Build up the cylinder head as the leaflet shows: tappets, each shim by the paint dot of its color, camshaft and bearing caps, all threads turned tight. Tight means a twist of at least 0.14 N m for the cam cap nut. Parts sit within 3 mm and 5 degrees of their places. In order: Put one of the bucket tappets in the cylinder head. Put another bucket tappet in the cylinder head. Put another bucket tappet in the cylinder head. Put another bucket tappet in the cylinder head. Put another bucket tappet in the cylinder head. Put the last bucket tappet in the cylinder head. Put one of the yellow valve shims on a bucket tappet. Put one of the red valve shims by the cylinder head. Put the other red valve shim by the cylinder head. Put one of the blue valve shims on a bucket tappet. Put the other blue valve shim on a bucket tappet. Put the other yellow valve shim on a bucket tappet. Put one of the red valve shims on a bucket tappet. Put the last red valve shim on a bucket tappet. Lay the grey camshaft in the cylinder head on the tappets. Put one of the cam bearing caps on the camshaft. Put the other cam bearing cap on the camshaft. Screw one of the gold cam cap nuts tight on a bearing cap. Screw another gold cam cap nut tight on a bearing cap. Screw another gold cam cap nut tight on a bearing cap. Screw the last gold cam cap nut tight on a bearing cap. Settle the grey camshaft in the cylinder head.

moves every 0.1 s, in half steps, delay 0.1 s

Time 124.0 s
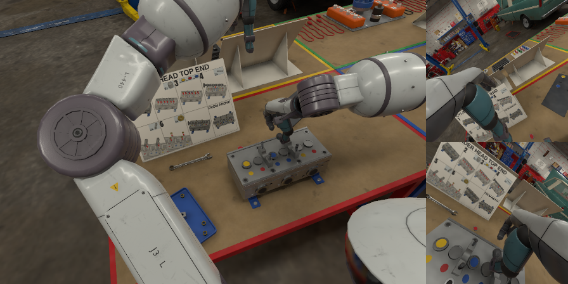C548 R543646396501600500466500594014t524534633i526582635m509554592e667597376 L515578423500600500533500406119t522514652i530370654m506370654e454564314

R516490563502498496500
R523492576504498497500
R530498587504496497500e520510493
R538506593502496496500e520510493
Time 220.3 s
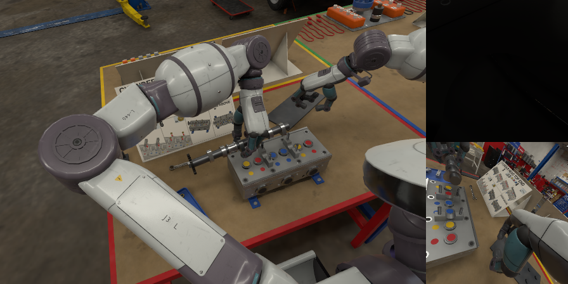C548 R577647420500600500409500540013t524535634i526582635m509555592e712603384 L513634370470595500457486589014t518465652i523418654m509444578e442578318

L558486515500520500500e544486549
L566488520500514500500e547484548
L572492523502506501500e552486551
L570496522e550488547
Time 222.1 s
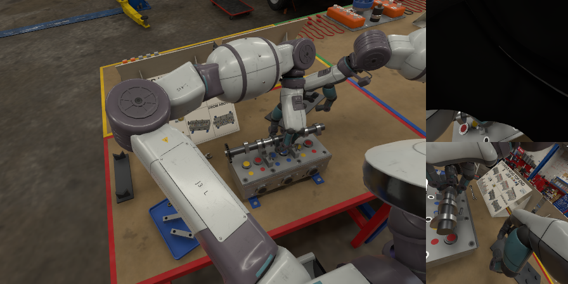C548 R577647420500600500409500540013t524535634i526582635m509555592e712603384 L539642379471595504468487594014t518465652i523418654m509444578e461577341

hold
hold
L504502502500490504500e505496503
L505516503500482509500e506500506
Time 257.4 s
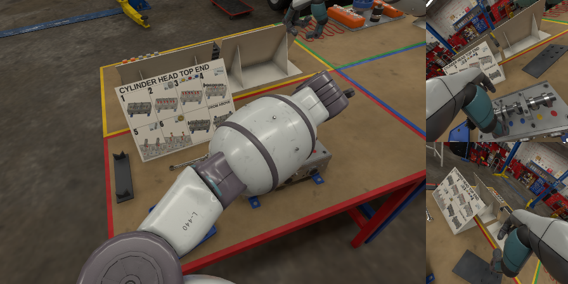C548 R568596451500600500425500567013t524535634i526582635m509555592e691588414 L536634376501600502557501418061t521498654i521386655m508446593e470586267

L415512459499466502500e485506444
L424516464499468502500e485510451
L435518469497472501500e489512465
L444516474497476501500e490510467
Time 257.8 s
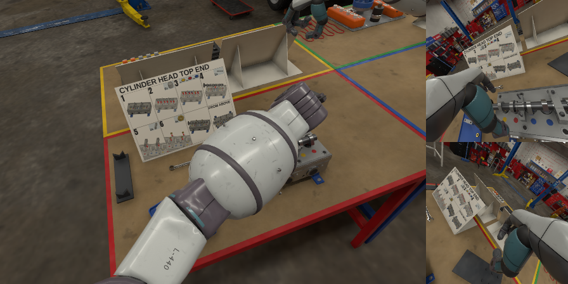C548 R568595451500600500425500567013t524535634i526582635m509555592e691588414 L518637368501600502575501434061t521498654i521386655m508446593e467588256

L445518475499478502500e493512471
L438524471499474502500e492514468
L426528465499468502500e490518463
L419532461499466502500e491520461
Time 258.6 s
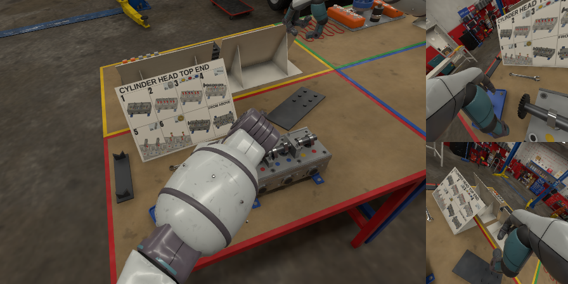C548 R568595451500600500425500567013t524535634i526582635m509555592e691588414 L489649354501600501596500472061t521498654i521386655m508446593e464596242

L438536471499472502500e495520479
L450530475499476502500e497514485
L453530477499478502500
L445536475499474502500
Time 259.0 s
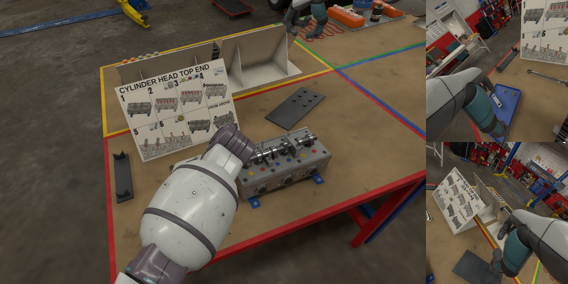C548 R568595451500600500425500567013t524535634i526582635m509555592e691588414 L474657346500600501600500496061t521498654i521386655m508446593e463601235

L438546471500472500500
L436550470500472500500
L443552471499476502500e498520487
L460548481499486502500e499512490
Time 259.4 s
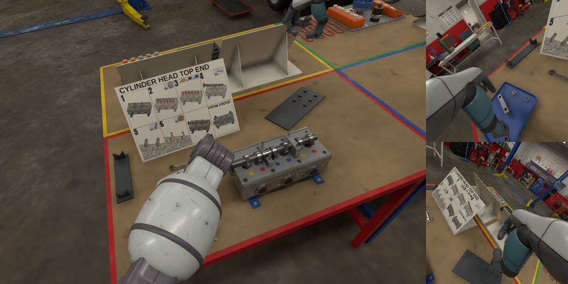C548 R568595451500600500425500567013t524535634i526582635m509555592e691588414 L460667340501600501599499516061t521498654i521386655m508446593e462607231

L481540490
L493524496
hold
hold
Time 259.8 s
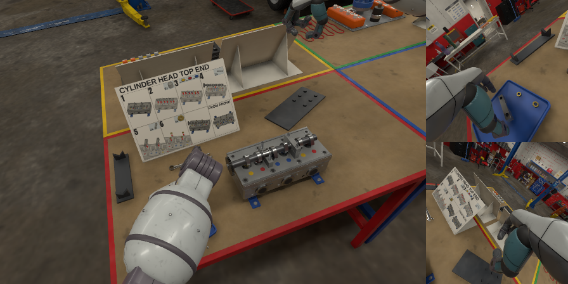C548 R568595451500600500425500567013t524535634i526582635m509555592e691588414 L456674338500600500598500520061t521498654i521386655m508446593e462609230

hold
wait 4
L500512509t500499500
L497526514t500496500i500504500
L497530510t500492500i500507500
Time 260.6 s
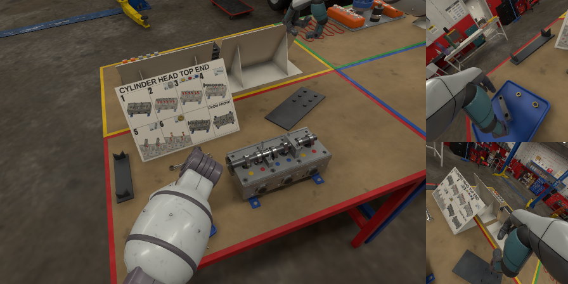C548 R568595451500600500425500567013t524535634i526582635m509555592e690588414 L456675338500600500598500520061t521498654i521386655m508446593e462609231

L500524504t500490500i500510500
L502512501t500490500i500510500
L501504498t500490500i500510500
Lt500499500i500501500
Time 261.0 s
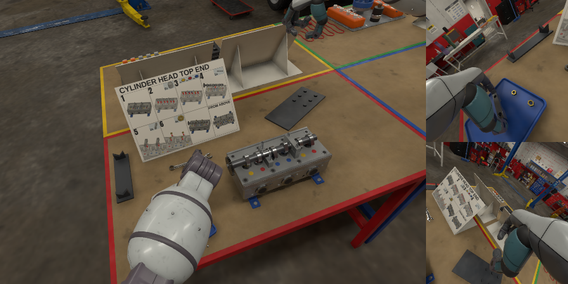C548 R568596451500600500425500567013t524535634i526582635m509555592e691588414 L456680340500600500598500520047t521488654i521396655m508446593e461611233

Lt500492500i501508500m500500497
Lt501484499i502516499m500501496
Lt501482498i502518498
L500494500t501479498i502521498m500500496
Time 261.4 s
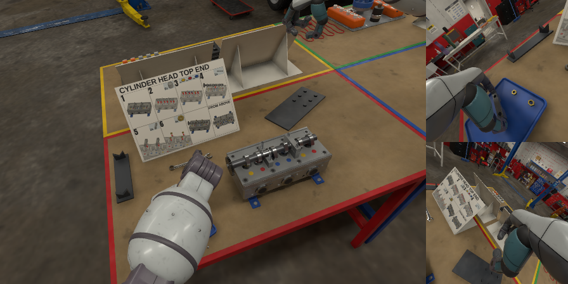C548 R568595451500600500425500567013t524535634i526582635m509555592e691588414 L456680340500600500598500520044t521487654i521398655m508446590e461611233

L502482501m501500496
L507462504500504500500m501500496e503482499
L514444508500512500500m500500496e504474493
L526430514500522500500e505470491
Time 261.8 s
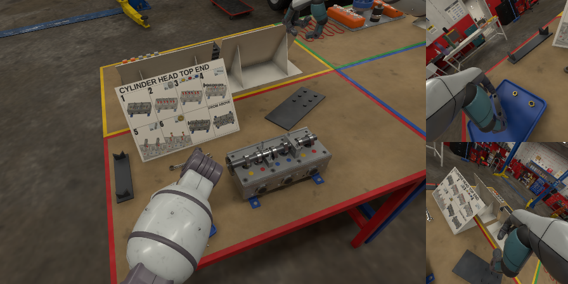C548 R568596451500600500425500567013t524535634i526582635m509555592e691588414 L456676340500600500598500519044t521487653i521398655m509446585e461610232

L538426518500530500500m500500496
L541432520500532500500
L538442518500528500500m500499497
L533450518501524498500
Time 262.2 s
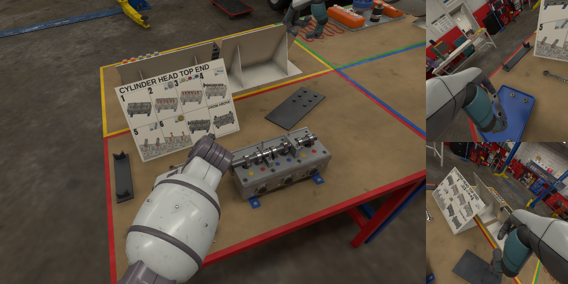C548 R568595451500600500425500567013t524535634i526582635m509555592e690588414 L465660344499600500600501496044t521487653i521398655m509446581e463603231

L533454518499524497500e504476500
L543448521500528500500m500499499
L554440527500532500500
L562442529501536498500
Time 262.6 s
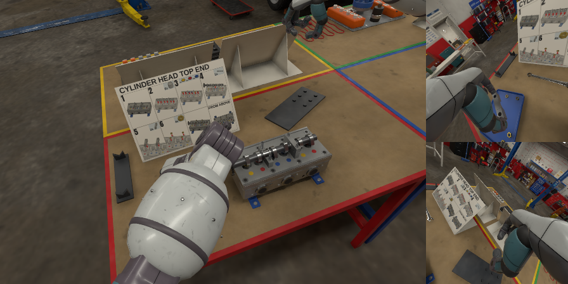C548 R568595451500600500425500567013t524535634i526582635m509555592e690588414 L472650348499600500598501479045t521487653i521398655m509445579e463599232

L564446532501536498500e506474514
L566454533501534498500e507470520
L564458532500534500500
L556468528500528500500
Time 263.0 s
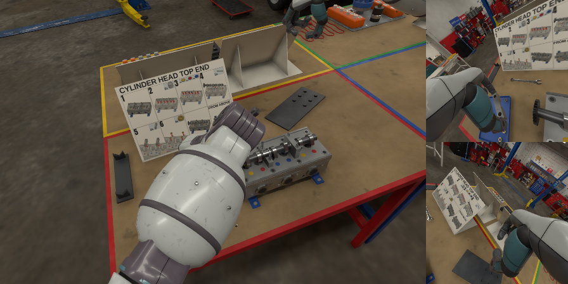C548 R568595451500600500425500567013t524535634i526582635m509555592e690588414 L488637356500600500587500451045t521487653i521398655m509444579e465592237

L550476525501524498500
L552478526502524496500
L562478529501528498500e505484525
L571480533501532498500e509480534
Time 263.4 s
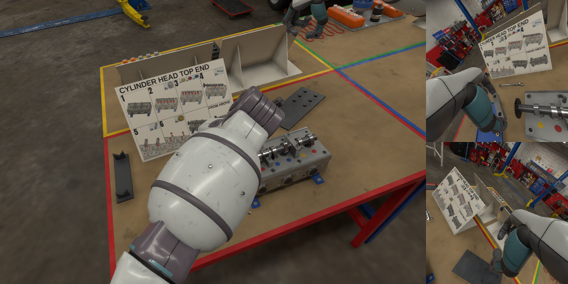C548 R568595451500600500425500567013t524535634i526582635m509555592e690588414 L498632361500600500577500437045t521487653i521398655m509444579e465591241

L578482537500534500500e506486540
L576490536501534498500e507492542
L570500535501532498500e506494540
L559510530501528498500e504500534
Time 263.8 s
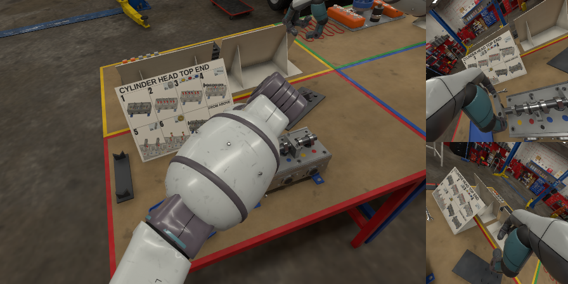C548 R568595451500600500425500567013t524535634i526582635m509555592e690588414 L516628370499600500557500418045t521487653i521398655m509444579e468587252

L550514525501524498500e502506530
L548524524501524498500e500512530
L548532524501524498500e500514530
L536540517501518498500
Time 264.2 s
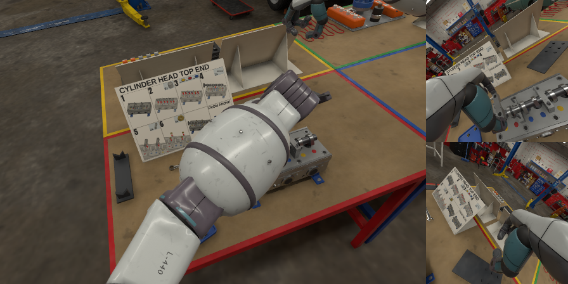C548 R568595451500600500425500567013t524535634i526582635m509555592e690588414 L526631375499600500542500409045t521487653i521398655m509444579e468587258

L518536509
L505524503501502498500
hold
hold
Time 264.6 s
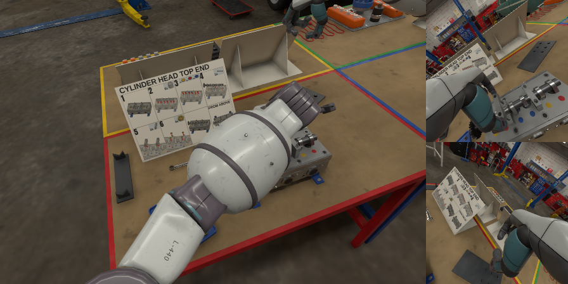C548 R568596451500600500425500567013t524535634i526582635m509555592e690588414 L532639377500600500534500406045t521487653i521398655m509444579e468591262

hold
hold
L500502500
L499506502
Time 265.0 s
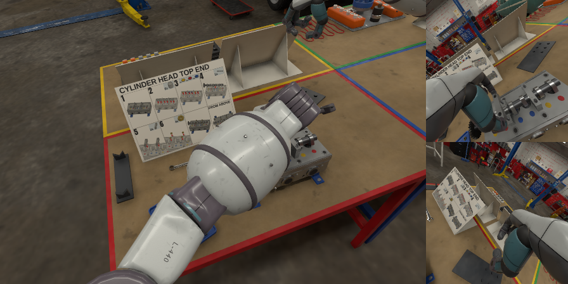C548 R568595451500600500425500567013t524535634i526582635m509555592e690588414 L532639377500600500534500406045t521487653i521398655m509444579e467591261

L497508501
L500508500502502501500
L500508500
L500506500499500502500
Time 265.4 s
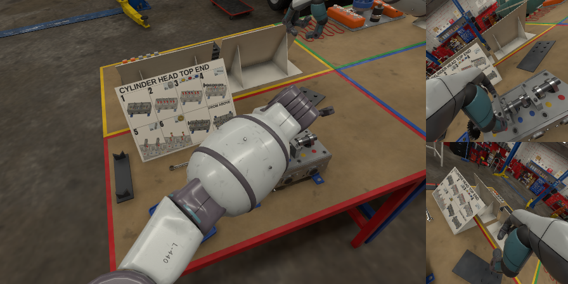C548 R568595451500600500425500567013t524535634i526582635m509555592e690588414 L532641378500600501533501406045t521487653i521398655m509444579e467592261

L500506500
L500508500
L500508500
L501508498
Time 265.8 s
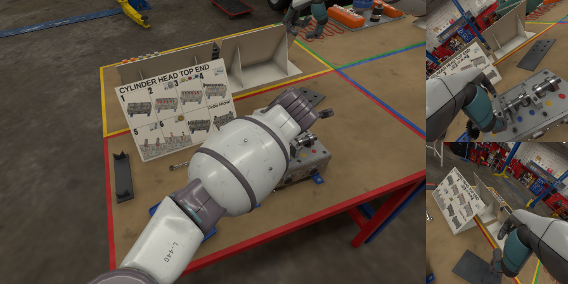C548 R568595451500600500425500567013t524535634i526582635m509555592e690588414 L532642378499600500534501406045t521487653i521398655m509444579e467593262

L501510498
L500512500
L499510502
L500510500e499498497
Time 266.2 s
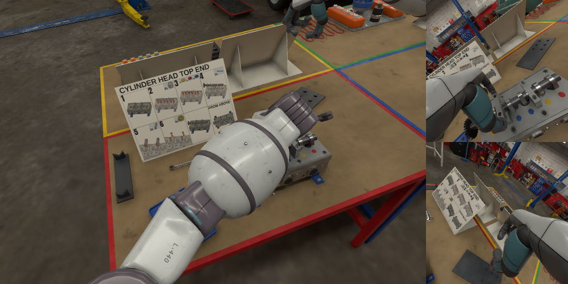C548 R568595451500600500425500567013t524535634i526582635m509555592e690588414 L532644378499600500534501406045t521487653i521398655m509444579e467594262

L500510500
L500508500
L500508500
L500508500
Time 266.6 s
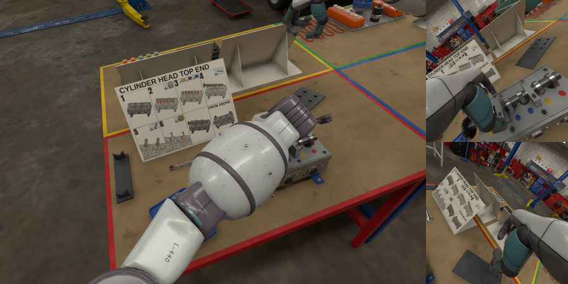C548 R568595451500600500425500567013t524535634i526582635m509555592e690588414 L532647378499600500534501406045t521487653i521398655m509444579e467594262

L500508500
L500506500
L500506500
L500506500
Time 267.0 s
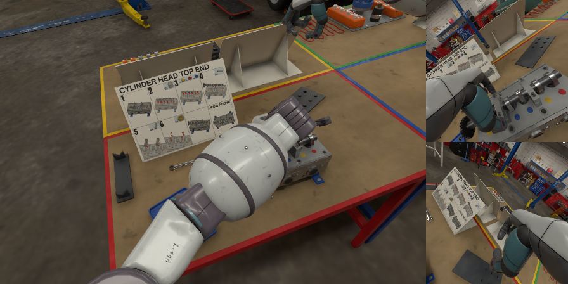C548 R568595451500600500425500567013t524535634i526582635m509555592e690588414 L532648378499600500534501406045t521487653i521398655m509444579e466595262

L500506500
hold
L500504500
hold
hold
L500500500
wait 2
